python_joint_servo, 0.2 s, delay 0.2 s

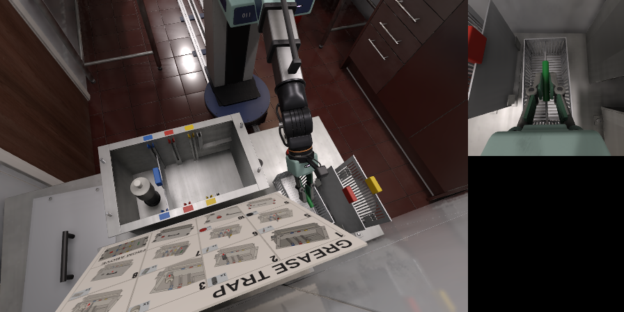R joints 11 81 96 89 17 -38 -24, 834 -116 89, 70 4 -71, 6 -100 0, 11. Torso joints 589. Camera 931 -418 767, -38 19 -91, 32 95 6
arm.servo_j([0.199, 1.407, 0.096, 0.089, 0.301, -0.662, -0.424])
arm.gripper.move(0.011)
torso.move(0.589)

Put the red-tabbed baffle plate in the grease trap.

arm.servo_j([0.151, 1.456, 0.115, 0.108, 0.186, -0.689, -0.262])
arm.gripper.move(0.000)
